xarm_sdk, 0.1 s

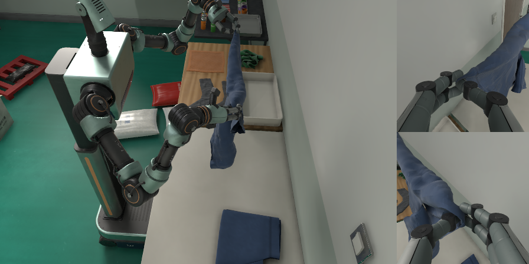R 574 -225 631, 68 62 -38, 73 -61 31, 0, tips 0 -8 146, 12 3 147, -12 4 148. L 573 224 661, 69 -62 -38, -73 -61 -31, 0, tips 0 -2 144, 12 -7 149, -12 -8 142. Base. Camera 488 -969 1336, -4 67 -74, 100 7 1
right.set_servo_cartesian([573.9, -224.7, 631.1, 141.2, -60.6, 85.2])
right.set_gripper_position(0)
right.move_thumb(0.0, -8.1, 146.0)
right.move_index(11.5, 3.0, 146.7)
right.move_middle(-11.5, 4.1, 148.1)
left.set_servo_cartesian([573.3, 224.1, 660.7, -141.1, -60.6, -84.9])
left.set_gripper_position(0)
left.move_thumb(0.0, -2.4, 143.6)
left.move_index(11.5, -7.3, 148.9)
left.move_middle(-11.5, -7.8, 141.8)
base.move(0.0, 0.0, 0.0)

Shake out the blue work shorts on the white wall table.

right.set_servo_cartesian([573.7, -225.1, 631.4, 141.2, -60.6, 85.2])
right.set_gripper_position(1)
right.move_thumb(0.0, 23.1, 125.8)
right.move_index(11.5, -20.9, 132.2)
right.move_middle(-11.5, -23.9, 131.2)
left.set_servo_cartesian([573.1, 224.3, 661.0, -140.9, -60.6, -85.0])
left.move_thumb(0.0, -27.4, 125.2)
left.move_index(11.5, 24.5, 131.0)
left.move_middle(-11.5, -1.3, 138.6)
base.move(0.0, 0.1, 0.0)
